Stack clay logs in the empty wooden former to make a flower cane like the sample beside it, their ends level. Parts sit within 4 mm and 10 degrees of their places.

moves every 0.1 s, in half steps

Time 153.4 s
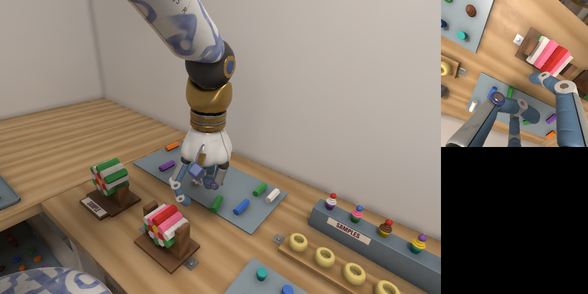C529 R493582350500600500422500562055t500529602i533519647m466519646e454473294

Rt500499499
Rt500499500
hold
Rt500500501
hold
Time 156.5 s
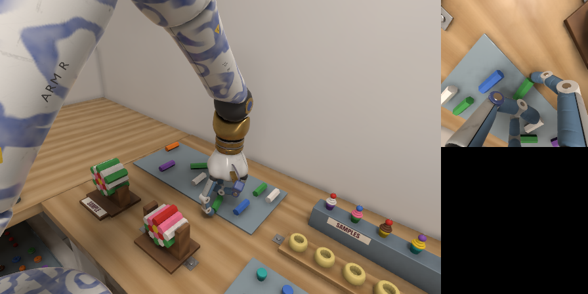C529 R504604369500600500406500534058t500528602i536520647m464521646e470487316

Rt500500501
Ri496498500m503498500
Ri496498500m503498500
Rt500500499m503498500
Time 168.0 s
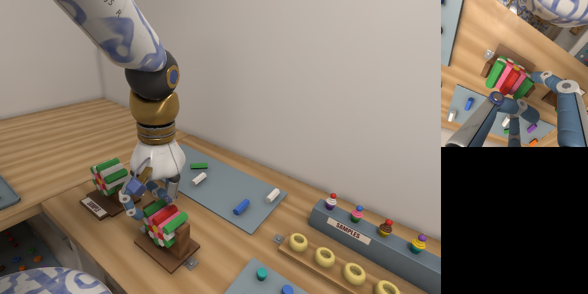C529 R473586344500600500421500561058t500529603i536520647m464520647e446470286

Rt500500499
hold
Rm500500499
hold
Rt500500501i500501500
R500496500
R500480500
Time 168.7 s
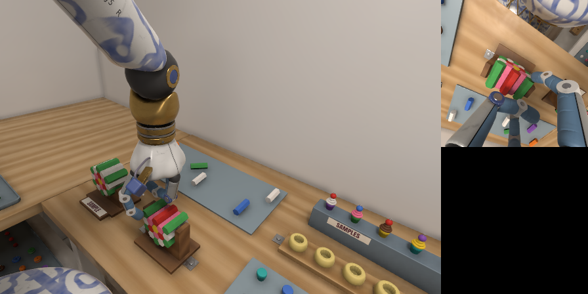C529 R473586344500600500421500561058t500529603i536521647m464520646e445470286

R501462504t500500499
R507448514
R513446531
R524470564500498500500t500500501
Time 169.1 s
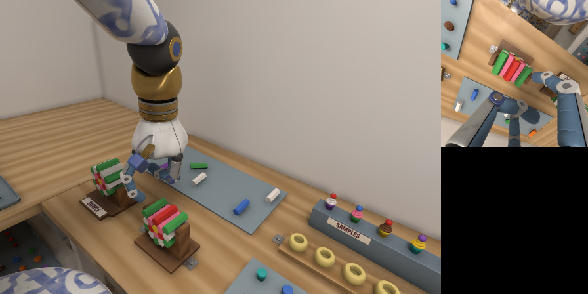C529 R474576347500600500421500561058t500529602i536521647m464520646e444470283

R535500596500496500500
R541526613500494500500
R542540615500494500500
R542546610502494499500t500500499
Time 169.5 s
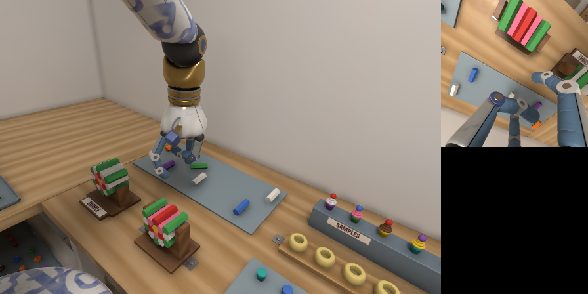C529 R482579368500600499419500558058t500529603i536521647m464520646e454476303

R542550608502494499500
R535550596
R527548579504496499500
R519544555t500500501
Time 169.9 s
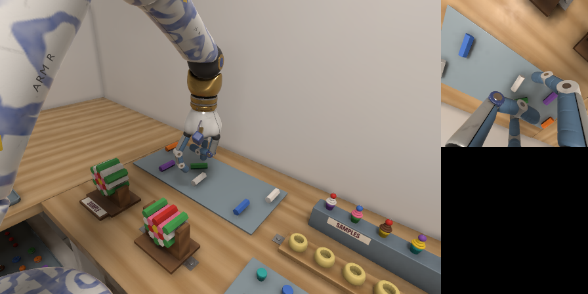C529 R489590389499600499417500555058t500529602i536521647m464520646e463488322

R511538532
R505526515
R502516506t500500499
hold
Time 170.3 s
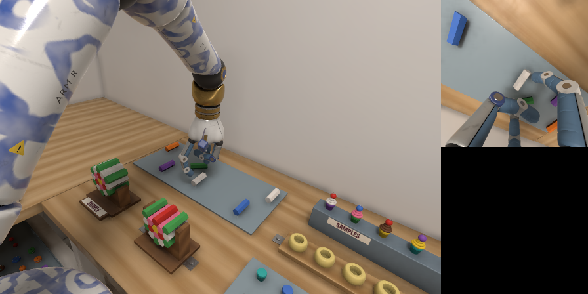C529 R491596393500600500417500555058t500529603i536521647m464520646e465492326

hold
R500500500t500500501
hold
hold
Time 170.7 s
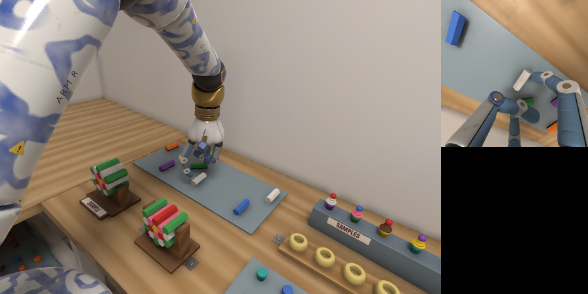C529 R491596393500600501417500555058t500529603i536521647m464520646e465492326

R499508496
R499516492t500500499
R500520494
R499522498
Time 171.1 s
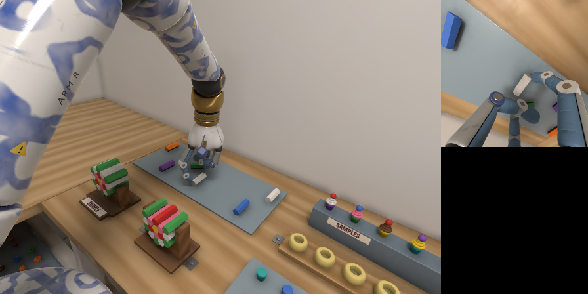C529 R491600392500600500417500555058t500529602i536521647m464520646e465493327

R500522500500498500500
R500520500
R500514500t500500501
R500510500
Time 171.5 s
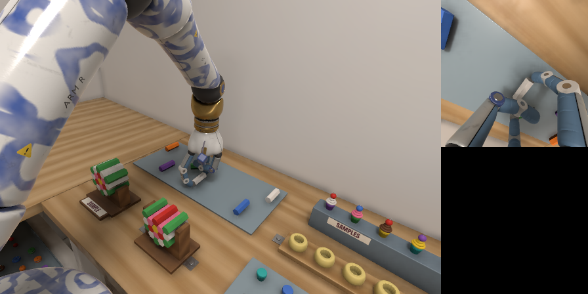C529 R491604392500600500416500554058t500529602i536521647m464520646e466494328

Rt500499500
hold
hold
Ri496497500m504498500
hold
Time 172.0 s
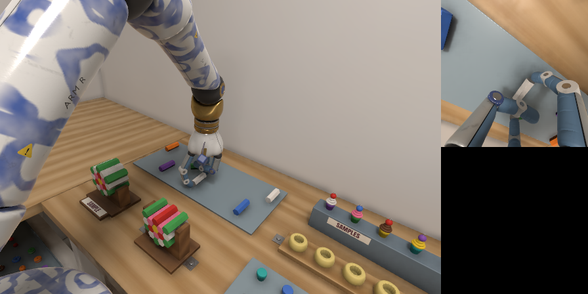C529 R491604392500600500416500554056t500528602i534520647m465520646e466495328

Rt500501500
Ri496498500m504498500
hold
Rt500500499i496498500
Ri495498500m503499501
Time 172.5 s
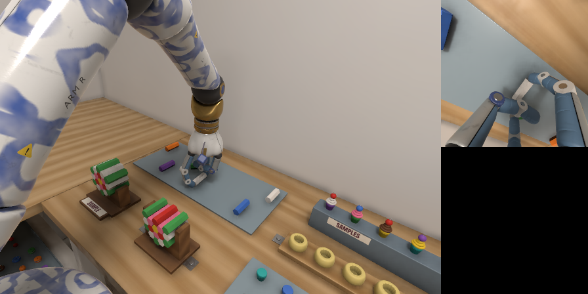C529 R491604392500600501416500554052t500529602i531517647m468518647e466495328

Rt500500501i494498499
Ri493499499m504499500
Rm506499499
Rm507499499
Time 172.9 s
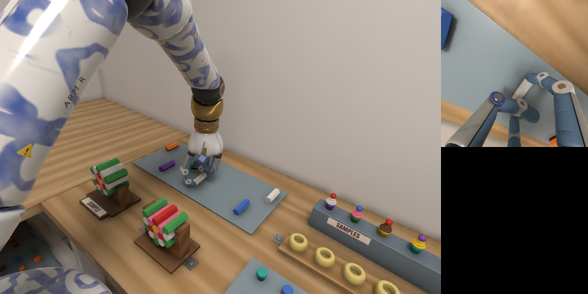C529 R491604392500600501416499554051t500529603i530517647m468518647e466495328

hold
R500498500
R499482496
R497464486
R493448456500502500500
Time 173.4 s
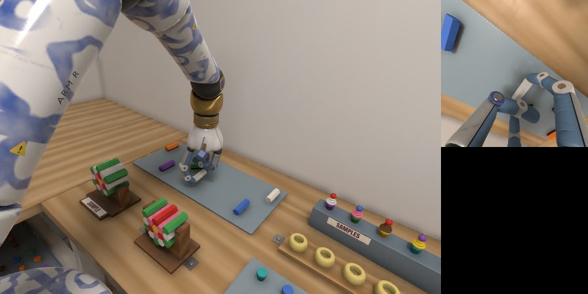C529 R490599390500600501416499554051t500529603i530517647m468518648e465492326

R488436428500504500500
R484436404498506501500
R482440392498508501500
R480446386498508501500
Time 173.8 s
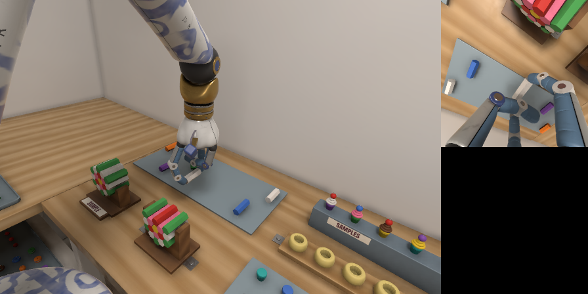C529 R487586370500600501419499558051t500529603i530517647m468518648e459479309

R479450384498508501500
R480458386498508501500
R482468392498506501500
R483484402496504501500
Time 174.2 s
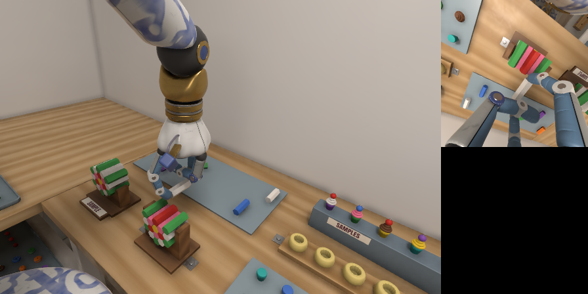C529 R483577346501600502422499562051t500529603i530517647m468518648e448471288

R485500419496504501500
R491520448
R495532472
R498530488
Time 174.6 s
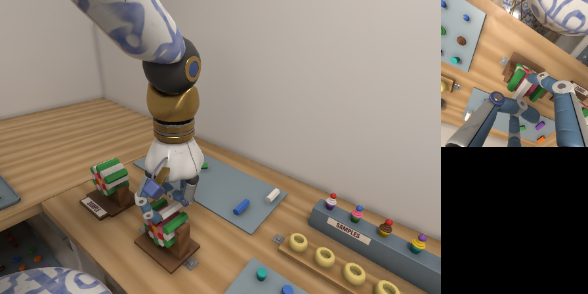C529 R481582337500600500422500563051t500529603i530517647m468518648e444470281

R501520496
R500510500
hold
hold
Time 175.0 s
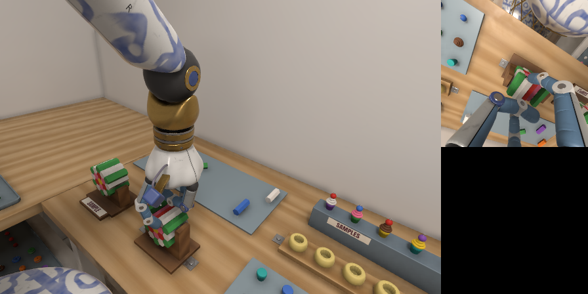C529 R481584336500600500423500563051t500529603i530517647m468518648e445470283

hold
Rt500499499i504502500m496502500
hold
Ri504503500m496503500
Ri504503500m497502500
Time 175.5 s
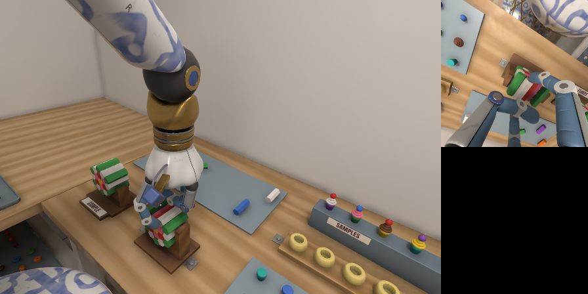C529 R481584336500600500422500563055t500528602i534519647m465520648e445470283

Rt500500501
Rm500500499
Rt500500499i500500499
hold
hold
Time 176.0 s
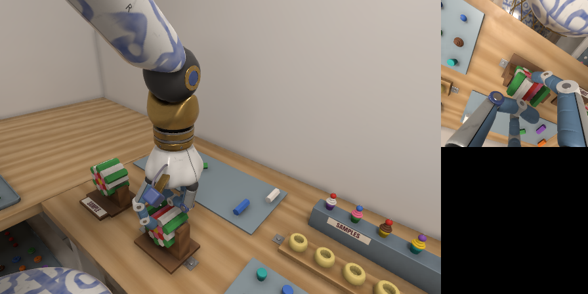C529 R481584336500600500422500563057t500528602i536520647m465520647e445470283

R500478500t500500501
R503458501
R517446511
R536450524
